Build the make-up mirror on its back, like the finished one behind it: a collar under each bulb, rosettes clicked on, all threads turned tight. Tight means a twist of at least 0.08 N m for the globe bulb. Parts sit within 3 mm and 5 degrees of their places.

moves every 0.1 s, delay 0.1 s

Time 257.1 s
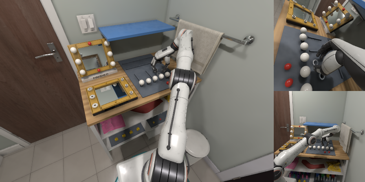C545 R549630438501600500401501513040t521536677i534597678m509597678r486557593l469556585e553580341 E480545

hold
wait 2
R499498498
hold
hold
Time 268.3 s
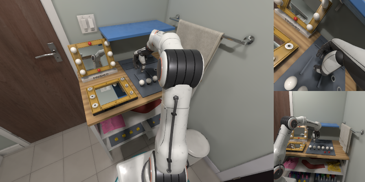C545 R511623435500600499445501584040t521536677i534597678m509597678r486557594l469556584e531543308 E480545

R546504524501507499500
R545504523501507499500
R541505520501506499500
R534506517501505499500
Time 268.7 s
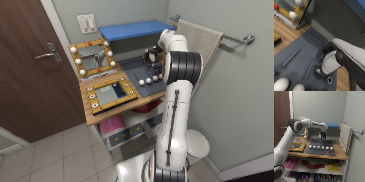C545 R531625446500600499454501589040t521536677i534597678m509597678r486557594l469556584e537549317 E480545

R526506513501505499500
R519507509
R511506505501502500500
R505505503500502500500
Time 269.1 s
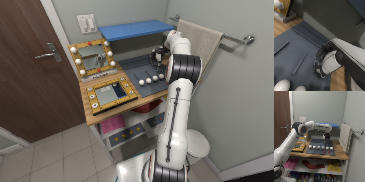C545 R544629452500600499460501592040t521536677i534597678m509597678r486557594l469556584e541554324 E480545

R502502501
hold
hold
hold
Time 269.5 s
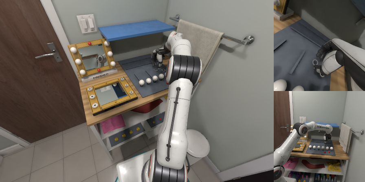C545 R545630453500600499461501592040t521536677i534597678m509597678r486557594l469556584e542555324 E480545

hold
hold
hold
R499499499
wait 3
R499507499
R499514499
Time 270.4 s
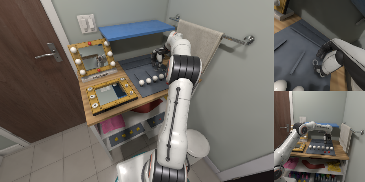C545 R545630453500600499461501592040t521536677i534597678m509597678r486557594l469556584e542555324 E480545

R499515499
R499510499
R500508499
R500507498
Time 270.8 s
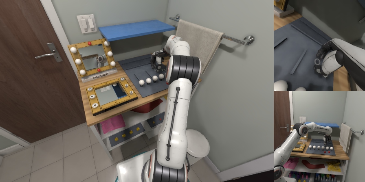C545 R544636453500600499462501592040t521536677i534597678m509597678r486557594l469556584e542555325 E480545

R500504498
hold
hold
Rt500503500i500498500m500497500
Rt500506500i500496500m500495500
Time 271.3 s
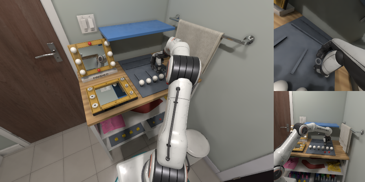C545 R544638453500600499462501592040t521536677i534597678m509597678r486557594l469556584e542555325 E480545

Ri500495500
Rt500505500i500495500m500494500
Rt500505500i500495500m500495500
Rt500502499i500500499m500499499
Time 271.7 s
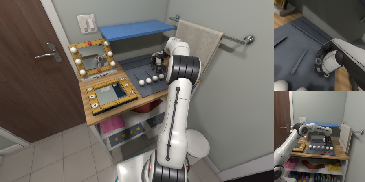C545 R544638453500600499461501592029t521541677i534591678m509592678r486557594l469556584e542555325 E480545

R500501499t500505498i500500499m500498498r500500498l501500498
Rt500509497i499498499m500496498r500500496l501501496
Rr500500496
R499496499t500507499r500500496l501501496
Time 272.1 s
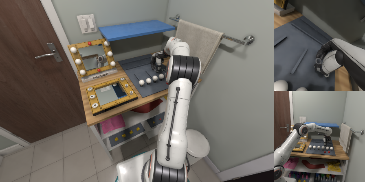C545 R544638453500600499461501592027t522542676i533590677m509591677r486557592l470556582e542555325 E480545

R499491498r500500496l501501497
R497488496t500505499i500499500r500501496l500501497
R493488493t500504499m500497499r500501496l500501497
R485488487500501499500r500501496l500501497
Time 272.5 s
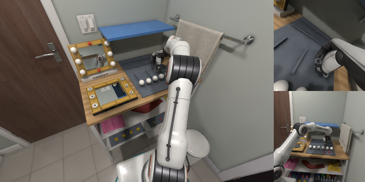C545 R544635452500600499462501592027t522543676i533590677m509592678r486557586l470558578e541554324 E480545

R478486481l500501497
R470485474r499502498l500500498
R465486469499500499500t500505499r499502498l500500498
R462488467t500506499i500498500m499496499
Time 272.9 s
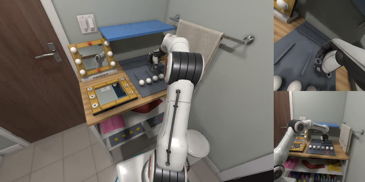C545 R535630445501600499463501593027t522543676i533590677m509592678r486558582l469559574e537547315 E480545

R461488466t500507498i500498499r500502498
R462489465i500497499m500495498
R462489464t500507498i500497499m500494498r500501498l500501499
R463490463
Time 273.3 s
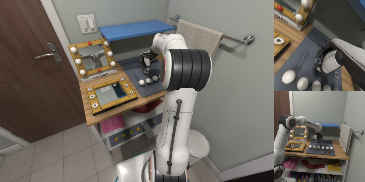C545 R516625428502600499463501593026t522543676i534590677m509592678r486561580l469559573e530537297 E480545

R464491462
R465492461499499501500
R466493462
R470494465499499501500
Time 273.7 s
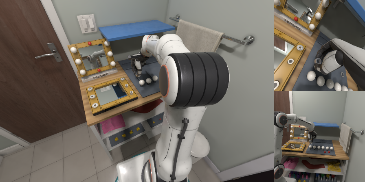C545 R500622412501600499462501593026t522543676i534589677m509591678r486561579l468560572e528533282 E480545

R474497468
R481500475
R487503482499499501500
R492504489
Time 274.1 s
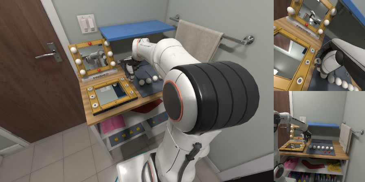C545 R490621399501600499462501592026t522543676i534589677m509591678r486561579l468560572e528532273 E480545

R496504494500500501500t500506499m500496499
R498503497t499505499i499499500r500500501l501499501
hold
hold
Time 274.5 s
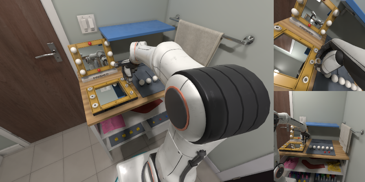C545 R488623397500600500461500592026t521543676i533589677m509591678r486561580l469559573e528532272 E480545

Rt500505499r500500501l501500501
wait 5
R501500499
hold
hold
R501499500
hold
R500500499499500500500
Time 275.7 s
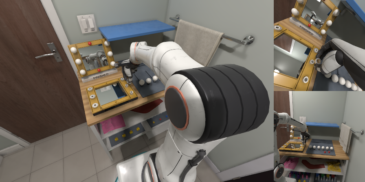C545 R488623397500600499461501592027t521543676i533589677m509591678r486561581l469559574e528532272 E480545

R495501498497500498500
R490503497494500497500
R489505497492500496500
R492506498491500497500i500498500
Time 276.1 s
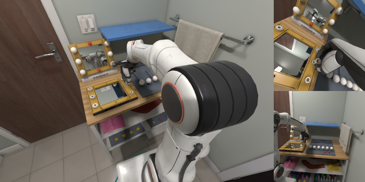C545 R485624396504600491462510592026t521543676i533589677m509591678r486561581l469559574e527532276 E480545

R495505500493500498500t500507499r499500499
R498504500495500498500t500506499i500498499l500500499
R500504499t500505499
R500504499l501500500
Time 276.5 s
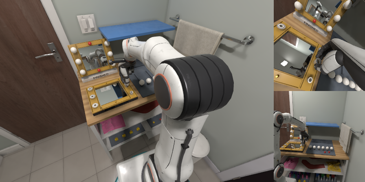C545 R484627395507598483462518591026t521543677i533589677m509591678r485560581l469559573e525533281 E480545

Ri500499500
R501501498r500500501
R502500498501500501500
R502499498502500501500
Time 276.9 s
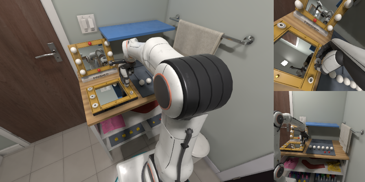C545 R484628395507598484462518591026t521543677i534589677m509591678r485560581l469559573e525533281 E480545

R502499497505500502500
R502501496508500503500
R502502496510500504500
R502502496509500504500
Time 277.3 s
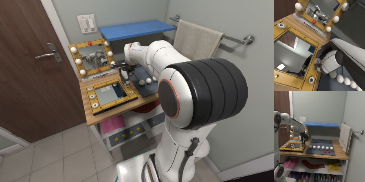C545 R484628394503600492462509592026t521543677i534589677m509591678r485560581l469559573e527532277 E480545

R501503497506500503500
R500505499
hold
hold
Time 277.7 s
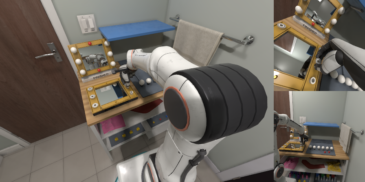C545 R484630394500600499461500592026t521543677i534589677m509591678r485560581l469559573e528532272 E480545

hold
Rt500504499m500497499
Rt500501500i500499500m500499500
Rt500499500i500501500m500501500l500500501
Rt500499500i500502500m500501500l500500501
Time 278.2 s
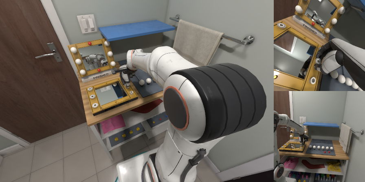C545 R484630394500600499461501592027t521542677i534589678m509592678r485560581l469559574e528532272 E480545

Rt500498500i500503500m500502500l500500499
Rt500498500i500503500m500503500l501500499
Rt500497500
Rr500497504l501498505
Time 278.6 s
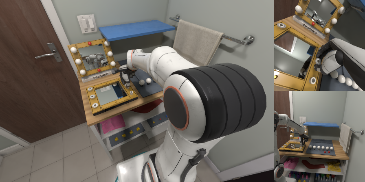C545 R484630394500600499461501592033t521539677i534593677m509595678r485560582l469559573e528532272 E480545

Ri500502501r500497505l500499505
Rr500499504l500499503
R501499499t500498500i500503501m500501500r500500503l501497505
R501494500i500502500m500502500r500500503l501498506
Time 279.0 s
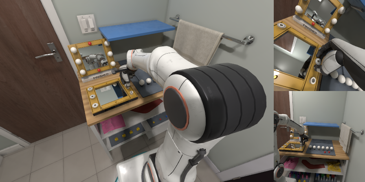C545 R484630394500600499461501592037t521538677i534595679m509596678r486558587l469556579e528532272 E480545

R502488500r500500503
R505485502500501500500r500500503
R510485506r500500503l501500501
R517486515500502500500r500500503l501500501
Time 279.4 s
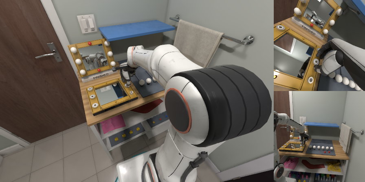C545 R485625395500600499462501593039t521536677i534597678m509597678r486558591l469555584e528532271 E480545

R523487524500503500500
R529490532500504500500r500499502
R534493537500504500500
R538497538501504500500
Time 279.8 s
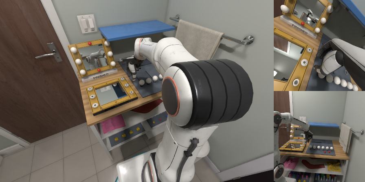C545 R498620409500600499467501594040t521536677i534597678m509597678r486557594l470555585e528533280 E480545

R540500537501505499500
R541502533501505499500
R543503532501504499500
R545504530501504499500
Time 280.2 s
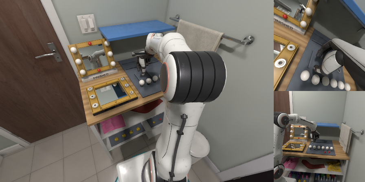C545 R516621424500600499473501596040t521536677i534597678m509597678r486557594l470555585e530536293 E480545

R545504529501505499500
R545504528502505499500
R546504528502504499500
R546504527501504499500
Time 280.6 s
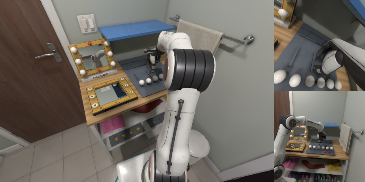C545 R534623436500600499479501598040t521536677i534597678m509597678r486557594l470555585e533540302 E480545

R546504526501504499500
R543506523501503499500
R538507520501503500500
R529508516501503500500
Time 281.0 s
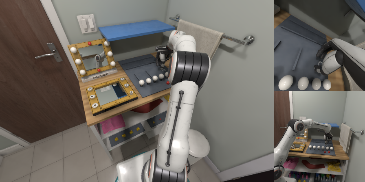C545 R553626447501600499484501599040t521536677i534597678m509597678r486557594l470555585e540547315 E480545

R520508511
R511507506501501500500
R505505503501501500500
R502503501
